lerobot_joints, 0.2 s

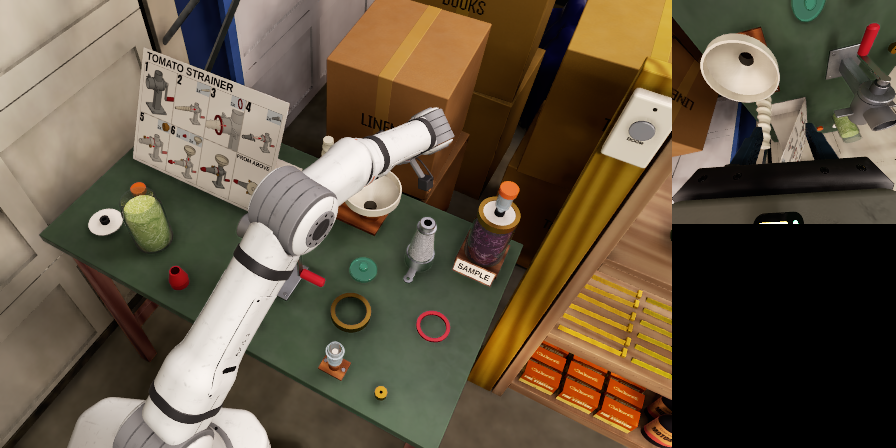R joints 35 43 71 38 77 -106, 654 -250 236, 26 55 -79, -86 50 7, 60. Torso joints 489. Camera -137 -260 1111, 59 4 -81, 9 -100 2
{"j1.pos": 34.9, "j2.pos": 42.7, "j3.pos": 71.0, "j4.pos": 38.1, "j5.pos": 76.9, "j6.pos": -105.8, "grip.pos": 55, "t1.pos": 489.3}

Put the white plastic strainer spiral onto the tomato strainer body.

{"j1.pos": 32.0, "j2.pos": 49.5, "j3.pos": 60.8, "j4.pos": 40.9, "j5.pos": 79.3, "j6.pos": -107.1, "grip.pos": 55, "t1.pos": 489.3}
